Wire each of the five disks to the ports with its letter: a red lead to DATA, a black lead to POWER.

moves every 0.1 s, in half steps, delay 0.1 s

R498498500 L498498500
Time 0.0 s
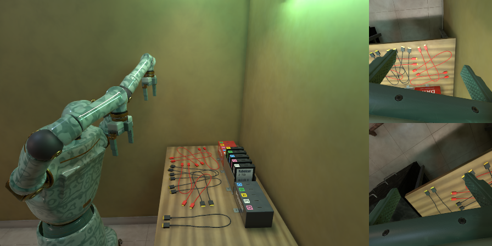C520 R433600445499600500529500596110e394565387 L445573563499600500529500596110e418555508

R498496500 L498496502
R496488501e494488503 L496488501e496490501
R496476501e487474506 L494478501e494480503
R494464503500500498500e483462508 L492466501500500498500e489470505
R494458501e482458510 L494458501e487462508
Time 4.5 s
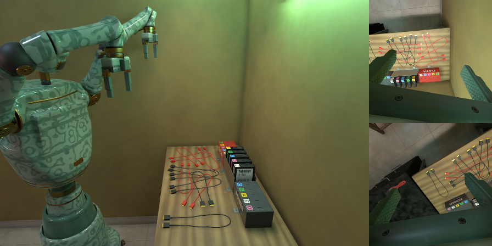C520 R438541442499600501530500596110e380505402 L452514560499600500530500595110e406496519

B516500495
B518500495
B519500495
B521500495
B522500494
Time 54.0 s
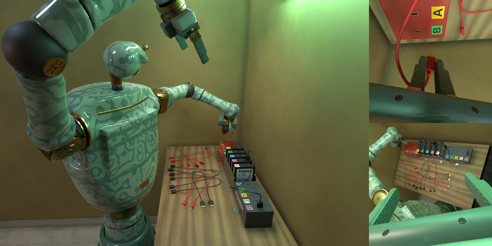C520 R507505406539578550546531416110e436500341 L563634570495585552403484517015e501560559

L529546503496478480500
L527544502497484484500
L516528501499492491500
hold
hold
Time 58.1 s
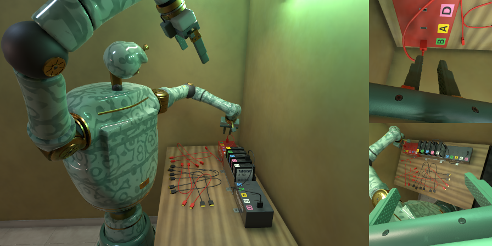C520 R507505406539578549546531416110e436500341 L565633562496586551402486516026e503560558

L471490497506526529500
L472488495505524531500
L473488493502524532500
L473488493502522532500
L473488493503522530500
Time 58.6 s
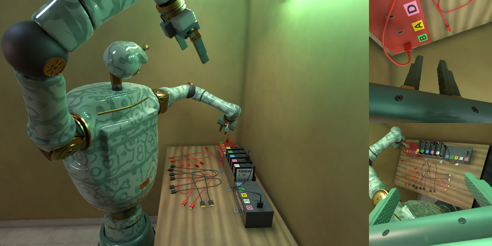C520 R507505406539578549546531416110e436500341 L558631561486582556416460537026e503560557

L473488493503522530500
L473488493502522532500
L475492494502524532500
L477494493501522532500
L477494493500522534500
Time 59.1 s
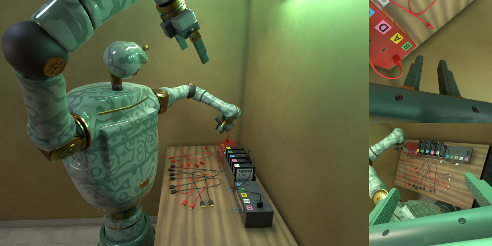C520 R507505406539578549546531416110e436500341 L551628559476575562440439551026e504560557

L477494493498522533500
L478496495498522533500
L480498498499522531500
L480500498497522530500
L481502500497522530500
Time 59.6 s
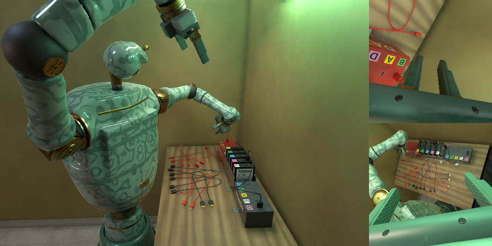C520 R507505406539578549546531416110e436500341 L545627558468567567472426561026e506561556

L483502501495524530500
L483502501495524530500
L484504503495524530500
L487508507495526530500
L489510509493526529500
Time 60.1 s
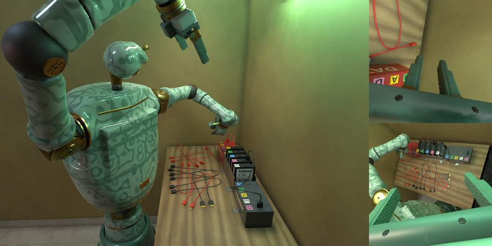C520 R507505406539578549546531416110e436500341 L541628558466561571506426567026e506561556

L490512512492526527500
L491514514492526525500
L493516515492528525500
L495518517492528525500
L498520520490530524500
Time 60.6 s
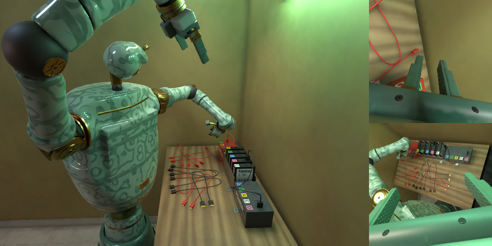C520 R507505406539578550546531416110e436500341 L539631561468558575537435566026e505561556

L499522523491530522500
L499522523493530523500
L499522523493530523500
L502522521493530523500
L499524523495532523500
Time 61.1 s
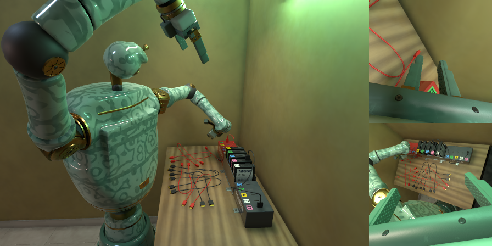C520 R507505406539578550546531416110e436500341 L538637567477558578569453555026e504561557

Re498500499 L500524521495532523500e492506504
L500526521497530524500e495508503
L498532518497530524500
L492544518498528527500
L493552517499528529500
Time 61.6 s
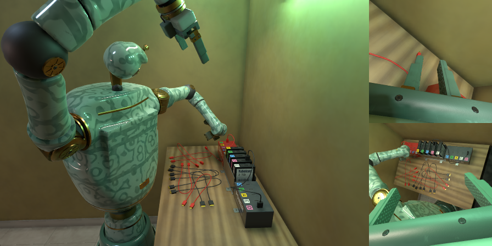C520 R507505406539578550546531416110e436500341 L538643572486557581588470537026e503562558

L491558516499526529500
L489558513500526527540
L491548510500520521540
L494534506499514516536
L497518503499508508500
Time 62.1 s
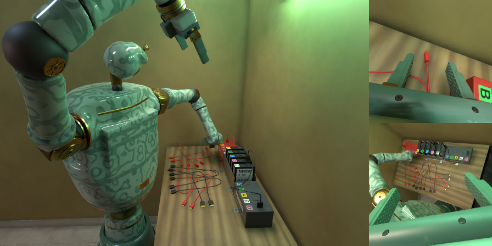C520 R507505406539578549546531416110e436500341 L536659576492554583599496512066e509567553

hold
hold
hold
hold
hold
L498506514500500500460
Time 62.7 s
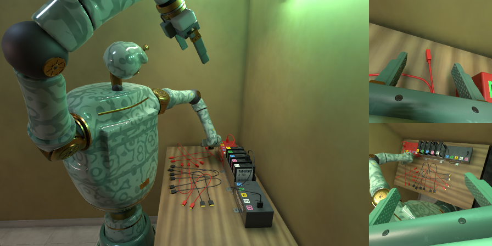C520 R507505406539578549546531416110e436500341 L536661577493554584600500509077e510568552

L495512528500500500460
L494516540500500500460
L494518544
L494518540
L495516530497502501463
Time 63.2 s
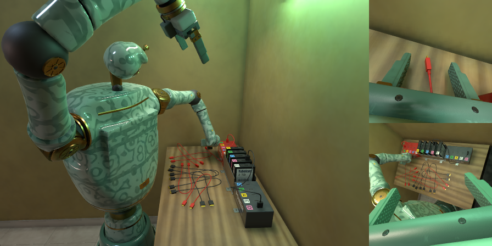C520 R507505406539578549546531416110e436500341 L535664584492554584600500509065e510569552

L496520518
L499526510500500500500
L499528504
L500522500
L501516498
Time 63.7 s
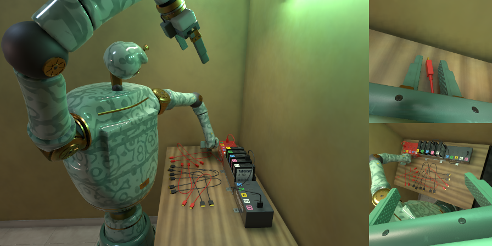C520 R507505406539578549546531416110e436500341 L534671589492554584600501509028e512573550

L500510500
hold
hold
L500500500500500500472
hold
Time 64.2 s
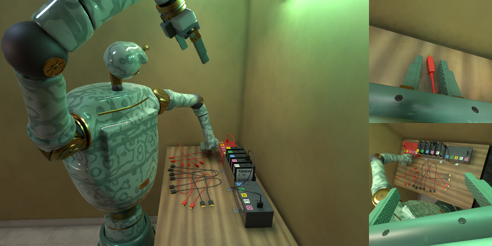C520 R507505406539578549546531416110e436500341 L534673589492555583600501509028e514575549

hold
hold
hold
hold
L498476499497498497500
L501450496492494491500
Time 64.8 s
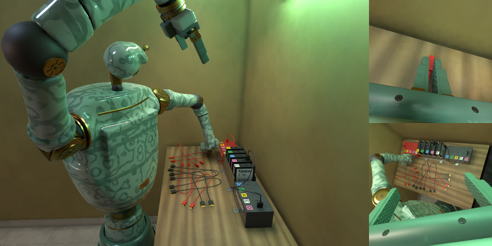C520 R507505406539578550546531416110e436500341 L534673589492554584600501509008e514575549

L510430482486486485500
L521424467483480480500
L535430455480478477500
L544442447481476475500
L555446440481476475500
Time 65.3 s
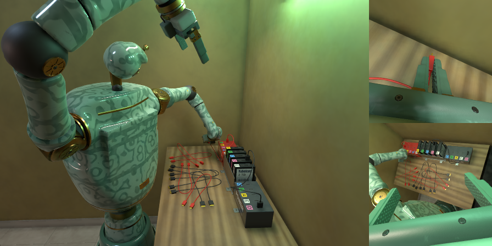C520 R507505406539578550546531416110e436500341 L539657583491566575597488522008e503563558

L560444435481476475500
L565442434481476475500
L567442435481476475500
L569442434479478474500
L570440432481478475500
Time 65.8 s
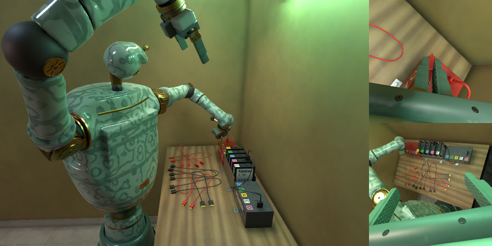C520 R507505406539578549546531416110e436500341 L554642566493580560585473545008e502560558

L565438433481478475500
L561438433481478473500
L551438437479478472500
L543440438479478474500
L533450437479478474500
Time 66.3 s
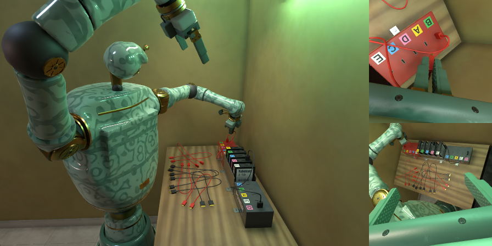C520 R507505406539578549546531416110e436500341 L570628550501589546569466564008e506560556

L522464436479480474500
L507478437477480474500
L496484438476480476500
L483488440476480476500
L474490442476480476500
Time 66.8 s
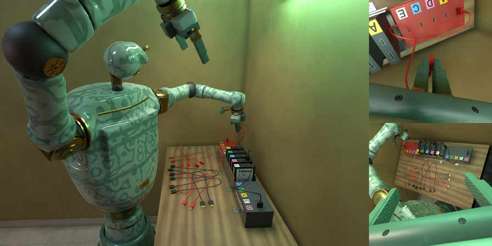C520 R507505406539578550546531416110e436500341 L576617532517595527544468584008e505559556

L467490444474480475500
L465490445474482477500e462500521
L463490444474482477500e460504519
L464490442474480477500
L470492442476480478500
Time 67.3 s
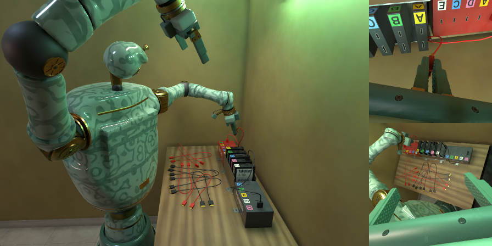C520 R507505406539578550546531416110e436499341 L568615517535593511522481596008e496558561

L480498445476480478500
L496534459479482479500
L510568476483484482500
L516576488487490488500
L513560498492494491500
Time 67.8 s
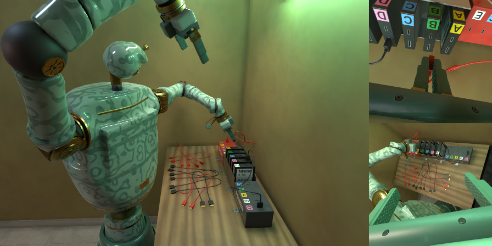C520 R507505406539578549546531416110e436499341 L564621505551586501502498600008e494558562

L506534502
L501512503
L500500500500500500500
hold
L500500500
L502508501
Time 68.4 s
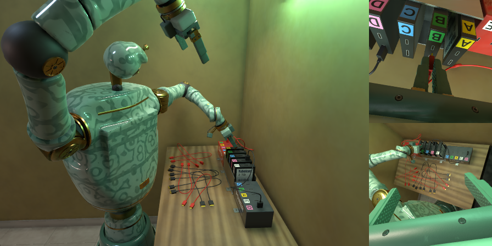C520 R507505406539578549546531416110e436499341 L566629505554584499500502600008e496559561

L504514501500498500500
L502514501
L500514500
L500514500
L500516500
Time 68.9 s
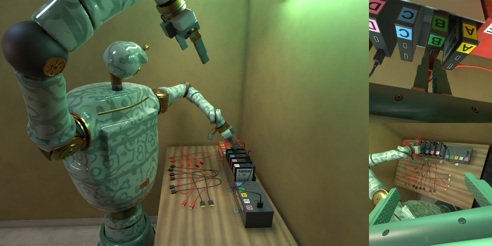C520 R507505406539578549546531416110e436499341 L567632505554584499499502600008e498559560

L498518499
L498524499
L502528501
L500526500
hold
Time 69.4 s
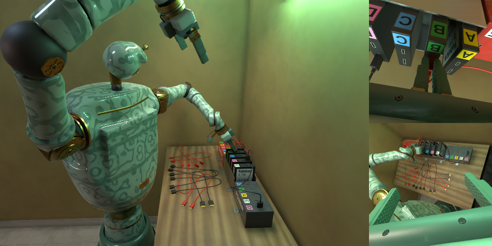C520 R507505406539578550546530416110e436499341 L567635505555583500499501600008e499560560

hold
hold
L502524501
L502512501
L502500501
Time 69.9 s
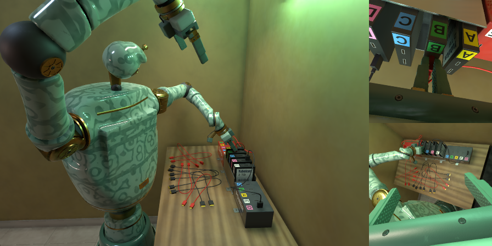C520 R506505406539578550546531416110e436500341 L567635505556583500499501600008e499560560

L500498500
hold
hold
hold
L500498500500500500511
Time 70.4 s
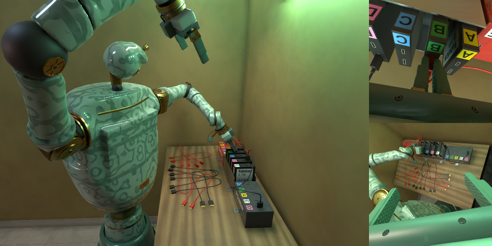C520 R507505406539578549546530416110e436499341 L567635505554584499499502600008e499560560

hold
L500498500
hold
L498496499
L487478500
L473456500e467498517
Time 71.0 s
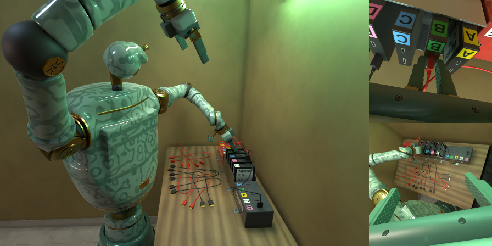C520 R507505406539578549546531416110e436499341 L567634505554584499499502600019e499559560

L458430501
L451412501
L453402502499500502500
L462398501501500504500
L475396500501500509500e484498505
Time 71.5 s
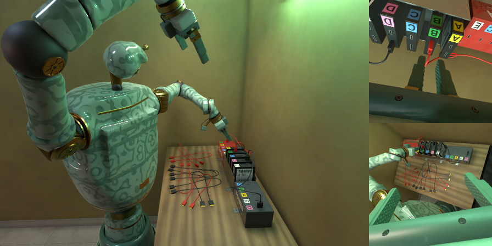C520 R507505406539578550546531416110e436499341 L558618505554584499499502600019e487557564

L487394500500500515500
L494396500499500523500
L494400500501500530500
L492412499501500536500
L492428499501502538500
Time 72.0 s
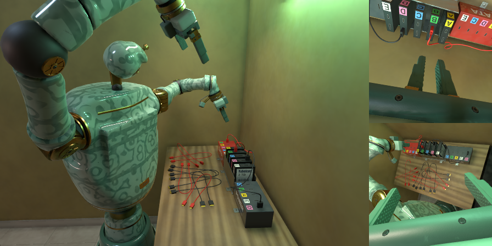C520 R507505406539578549546531416110e436499341 L553589505540591500498501600019e490555563

L494444498501502532500
L496460499499500523500
L496478499500500513500
L498492499
hold
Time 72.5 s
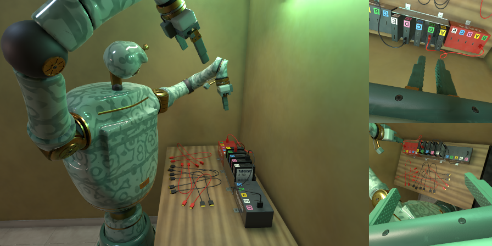C520 R507505406539578549546531416110e436499341 L551576505517598499499501600019e502554558

hold
hold
L499500496
L501500492
L501500484497502501500
L502500475495502503500
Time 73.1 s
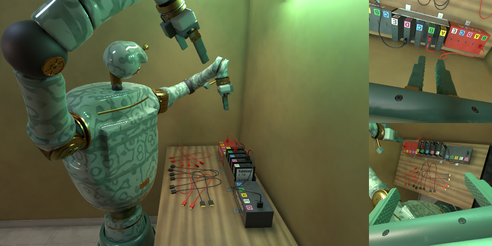C520 R507505406539578549546531416110e436499341 L551576504517599499499501600019e504554557

L502502467493502502500
L502504461493504502500
L501506452491504503500
L499510443487504507500e534516477
Re502506501 L496512438485504508500e538526474
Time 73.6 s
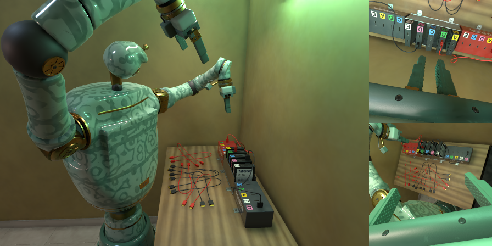C520 R507505406539578549546531416110e436499341 L552577494514599492502508600019e509555554

L494516433482504511500e534532473
L491518430479502514500e535538469
L485520428474500517500e531546468
L481524429471498520500e524560470
L479526433469496524500e518568470
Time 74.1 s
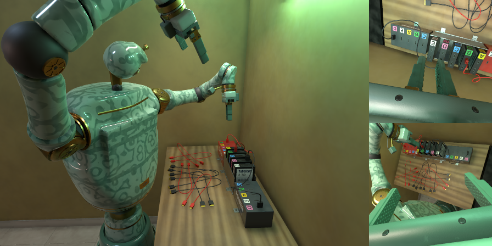C520 R507505406539578549546531416110e437500341 L549582476501596473501527596019e519564546

L478526438466492527500e509578471
L477524447463488530500e495586475
L478524457464482535500e484592478
L481526469463478539500e468594482
L485528483463472543500e452596487
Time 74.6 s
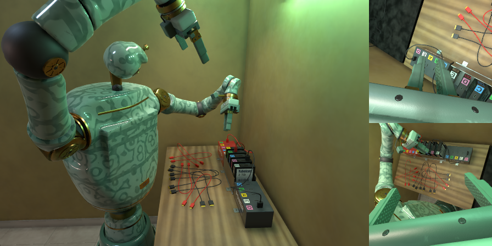C520 R507505406539578550546531416110e437500341 L544589462482581444480553582019e519585539

L489530501463466543500e435594492
L494534519467460546500e422590496
L497538537468456547500e410578501
L498542552473452546500e396566505
L499548571477450545500e386554510
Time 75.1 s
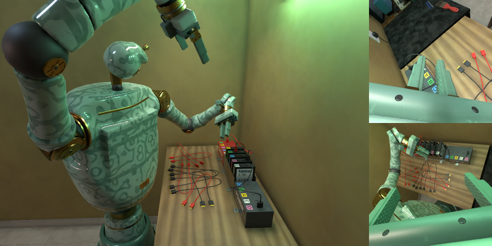C520 R507505406539578550546531416110e437500341 L542598466481549415433556548019e501609537

L496552587480446544500
L490554599484444543500
L482552610489444541500
L473548617495444536500
L463542623498446533500
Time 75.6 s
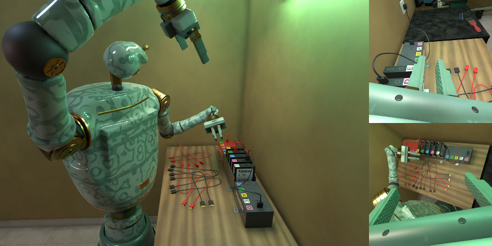C520 R507505406539578550546531416110e437500341 L540611492512533406404528498019e469618540

L457536623501448530500
L451528621504450528500
L447518613507454525500
L446510605508458521500
L448502593508464515500
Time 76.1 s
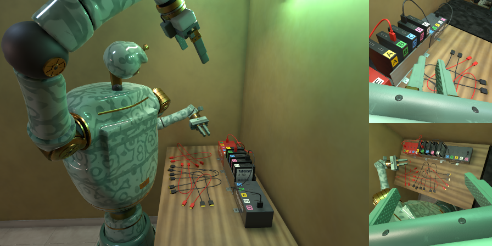C520 R507505406539578550546531416110e437500341 L527618524543543421411505454019e440612541

L453496582508468513500
L457492568509474511500
L464492554508480509500
L473492540505486506500
L484494524503490505500
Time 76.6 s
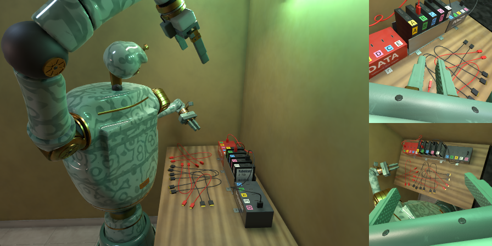C520 R507505406539578550546531416110e437500341 L516617542556553437425500434019e425602541

L492498512
hold
L500500500
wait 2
L501522498500500500540
L501550498501500498540
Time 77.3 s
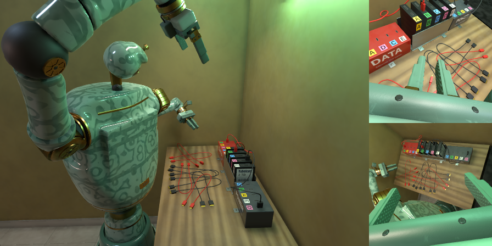C520 R507505406539578549546531416110e437500341 L514616545557554439427500431019e423600541

L500578500501500498540e512544470
L500594500502500501527e517550466
L503602499e522550465
L503604499e523548465
L500606500e527546467
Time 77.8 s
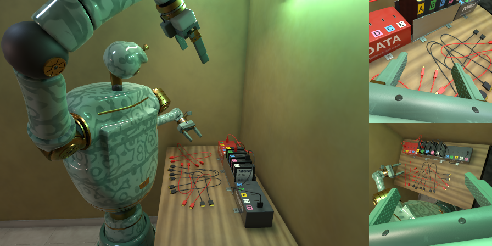C520 R507505406539578549546531416110e437500341 L514637545558554439427500431076e426610534

L500602500e529540469
L500582500e527530475
L500560500
L500532500
hold
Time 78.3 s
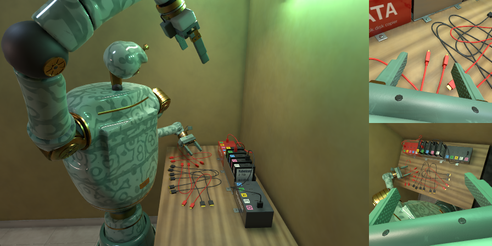C520 R507505406539578549546530416110e436500341 L514659545558554439427500431076e433620527

hold
hold
L509504492500500500460
L518510483500498500460
L527516475500498500460
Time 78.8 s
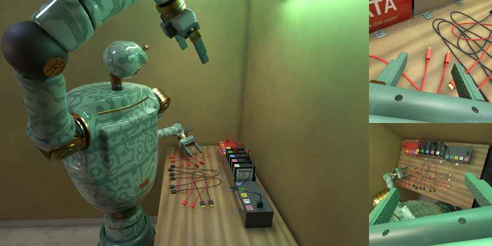C520 R507505406539578550546531416110e437500341 L515661545558555439427500431076e434620526

L529518474500500500482
L526516477
L521514481
L514520488500498500500e516516482
L506526494
